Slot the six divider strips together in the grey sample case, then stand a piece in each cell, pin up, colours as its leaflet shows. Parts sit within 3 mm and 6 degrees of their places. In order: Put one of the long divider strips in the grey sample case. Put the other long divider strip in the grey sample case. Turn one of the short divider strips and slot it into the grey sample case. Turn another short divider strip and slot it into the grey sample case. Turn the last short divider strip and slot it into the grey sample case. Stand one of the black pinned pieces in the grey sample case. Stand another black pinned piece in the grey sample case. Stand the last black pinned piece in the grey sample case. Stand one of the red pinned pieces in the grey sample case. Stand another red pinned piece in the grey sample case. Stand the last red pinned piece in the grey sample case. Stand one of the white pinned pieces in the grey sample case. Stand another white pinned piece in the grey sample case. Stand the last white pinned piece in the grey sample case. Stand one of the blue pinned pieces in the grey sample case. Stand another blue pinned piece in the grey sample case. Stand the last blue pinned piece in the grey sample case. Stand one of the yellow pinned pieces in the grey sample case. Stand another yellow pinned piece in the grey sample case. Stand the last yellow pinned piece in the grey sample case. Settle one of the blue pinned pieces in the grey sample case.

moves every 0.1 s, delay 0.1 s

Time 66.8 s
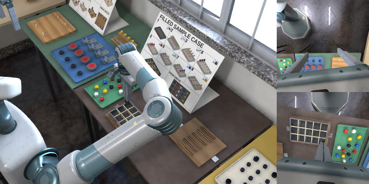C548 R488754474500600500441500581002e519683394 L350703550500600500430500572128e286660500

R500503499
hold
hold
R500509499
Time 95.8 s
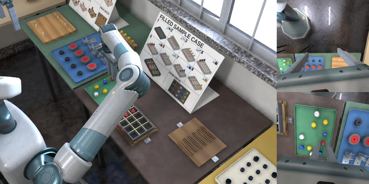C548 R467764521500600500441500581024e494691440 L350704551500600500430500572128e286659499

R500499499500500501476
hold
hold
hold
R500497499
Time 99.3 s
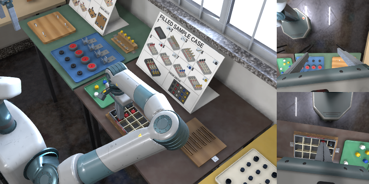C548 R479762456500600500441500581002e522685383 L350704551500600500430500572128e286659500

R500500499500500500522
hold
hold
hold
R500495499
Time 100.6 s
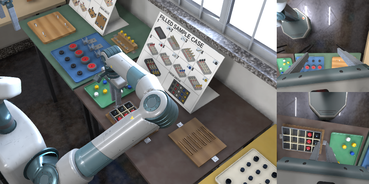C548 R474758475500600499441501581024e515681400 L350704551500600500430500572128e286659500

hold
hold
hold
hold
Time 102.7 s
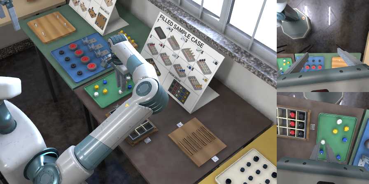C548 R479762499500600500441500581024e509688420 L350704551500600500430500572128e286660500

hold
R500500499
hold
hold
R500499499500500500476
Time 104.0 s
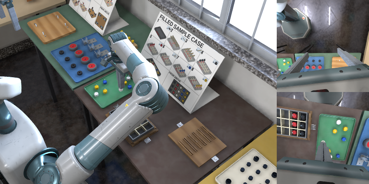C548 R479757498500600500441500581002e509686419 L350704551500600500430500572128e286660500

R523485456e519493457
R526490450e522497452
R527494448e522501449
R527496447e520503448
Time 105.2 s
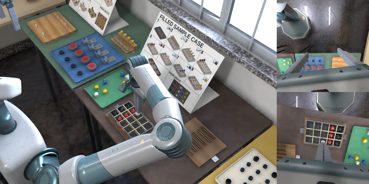C548 R499756459500600500441500581002e524687378 L350704550500600500430500572128e286660500

hold
hold
R500509499
R500517499
R500520498
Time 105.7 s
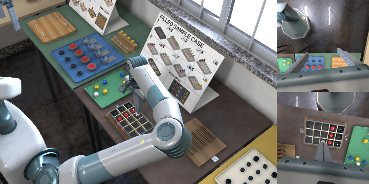C548 R499757459500600500441500581002e524688378 L350704550500600500430500572128e286660500

R500513499
R500506499
R500502499
hold
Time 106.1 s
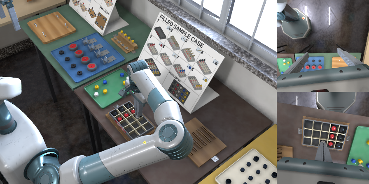C548 R499762459500600500441500581002e526691378 L350704550500600500430500572128e286660500

hold
hold
R500500499501500500522
hold
hold
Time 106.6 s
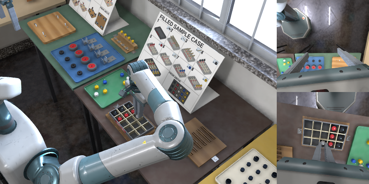C548 R499762459500600500441500581024e526691378 L350704551500600500430500572128e286660500

hold
R500498499
R500492499
R497486500e496491502
R486482508e492486513
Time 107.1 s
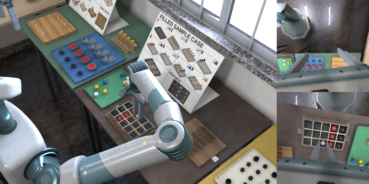C548 R499762459500600501441500581024e526691378 L350704551500600500430500572128e286660500

R472483518e488484527
R459487528e484484541
R451491534e480483548
R447494536e477484552
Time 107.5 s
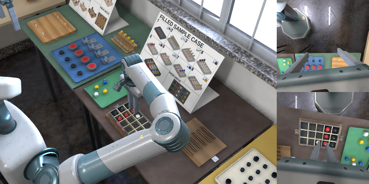C548 R492757464500600501441500581024e522686384 L350704550500600500430500572128e286659500

R446496537e474485553
R445498537e472488553
R445499537e470491553
R446501536e469494553
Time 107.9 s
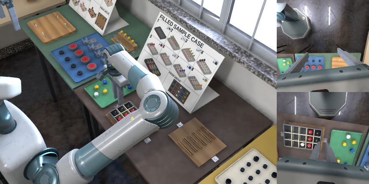C548 R475755477500600500441500581024e514680402 L350704551500600500430500572128e286659500

R446503536e467495551
R450506534
R456508530
R470509520
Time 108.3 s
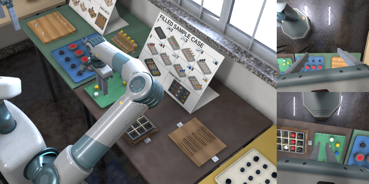C548 R455757491500600500441500581024e501678423 L350704551500600500430500572128e286659500

R485508510
R496505502
hold
R500500498
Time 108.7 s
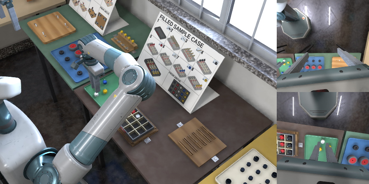C548 R449759495500600500441500581024e499679426 L350704551500600500430500572128e286659500

hold
hold
R501506499499500500500
R501512499
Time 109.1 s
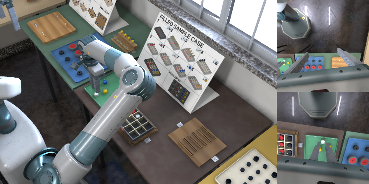C548 R449759495500600501441500581024e499679426 L350704551500600500430500572128e286659500

R501514499
R500510498
hold
R500501499
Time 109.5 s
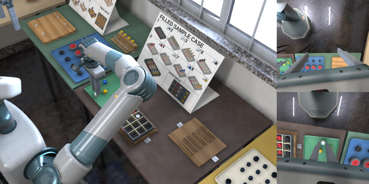C548 R450763495500600499441501581024e499681428 L350704551500600500430500572128e286659500

hold
hold
hold
R500499499500500500476
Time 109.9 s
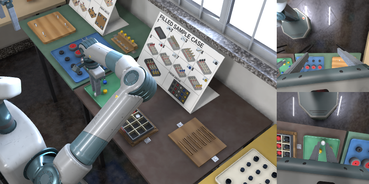C548 R450764495500600500441500581024e499682428 L350704551500600500430500572128e286659500

hold
hold
hold
R500497498
R500486498e497492496
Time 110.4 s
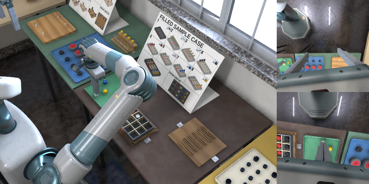C548 R450764495500600499441501581002e499682428 L350704551500600500430500572128e286659500

R502474497e497487492
R511470488e504486482
R522475477e515491471
R535483466e525496460
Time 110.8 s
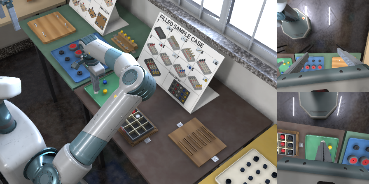C548 R450758494500600500441500581002e499678425 L350704551500600500430500572128e286659500

R542488460e530500454
R545492456500500500500e532503450
R545495455e531505448
R545497455e529508447
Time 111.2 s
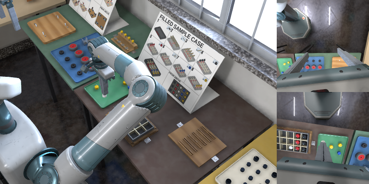C548 R465753480500600500441500581002e511678405 L350704550500600500430500572128e286659500

R546498455e526510447
R546499455e524512446
R546500455e522514446
R543502458e519515450
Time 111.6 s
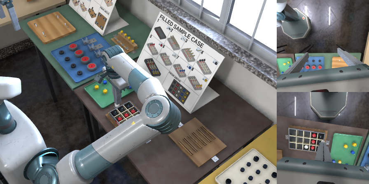C548 R478752467500600501441499581002e517680391 L350704551500600500430500572128e286660500

R538504462e516515456
R525509474e511513472
R513512486e507510487
R503510495
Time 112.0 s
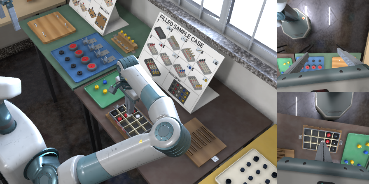C548 R491754454500600501441499581002e523685375 L350703550500600500430500572128e286659500

R500505499
hold
hold
hold
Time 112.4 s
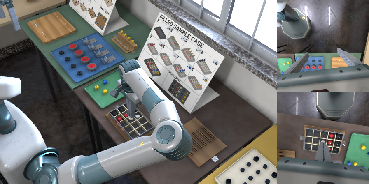C548 R492756453500600500441500581002e524686375 L350704550500600500430500572128e286659500

R500509500
R500517500
R500519499
R500514499
hold
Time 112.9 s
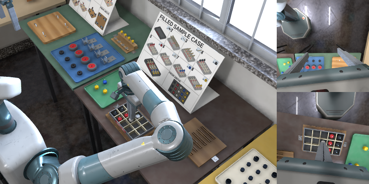C548 R492761454500600500441500581002e525689376 L350704551500600500430500572128e286659500

hold
R500500499
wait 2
R500500499500500500522
hold
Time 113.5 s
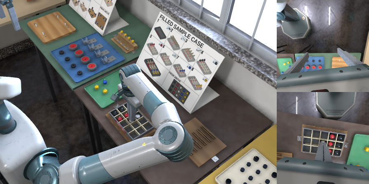C548 R492762454500600500441500581002e525690376 L350704550500600500430500572128e286659500

hold
hold
R500495499
R500489499
R499484509
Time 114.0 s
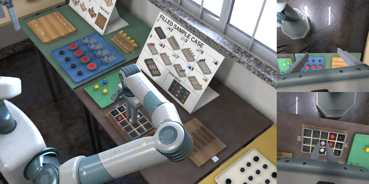C548 R492762454500600500441500581024e525690376 L350704550500600500430500572128e286659500

R498482526e491489524
R496485546e487488543
R495489560e484491556
R494493568e482496563
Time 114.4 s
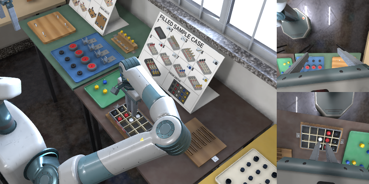C548 R492757461500600500441500581024e523686382 L350703550500600500430500572128e286660500

R494495571e480500565
R494497572e477503566
R494498572e474506565
R494500572e472510564
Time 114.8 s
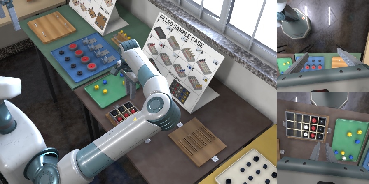C548 R490755487500600499441501581024e514686409 L350704551500600500430500572128e286659500

R494502572e468513564
R495504569e466516562
R496507564e465518557
R497509549
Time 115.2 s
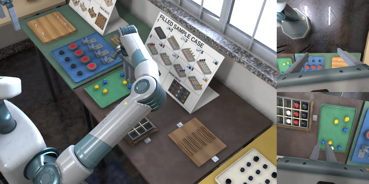C548 R488756508499600499441501581024e506689426 L350704551500600500430500572128e286659500

R498509529
R500507511
R501504502
hold
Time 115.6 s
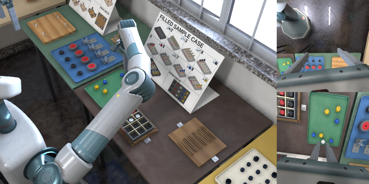C548 R487759521500600499441501581024e499693437 L350704551500600500430500572128e286659499

hold
hold
hold
R499505499
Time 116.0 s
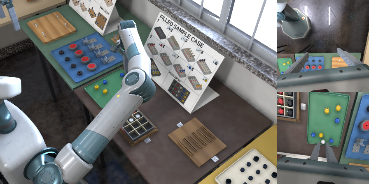C548 R488760521500600500441500581024e499694437 L350704551500600500430500572128e286659499

R499510499
R499512499
R500509499
R500505499
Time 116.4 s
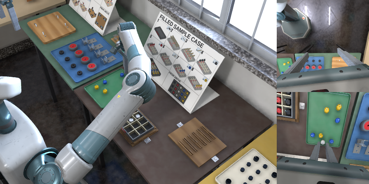C548 R487762521500600500441500581024e500695437 L350704551500600500430500572128e286659500

hold
hold
hold
R500499498501500500476
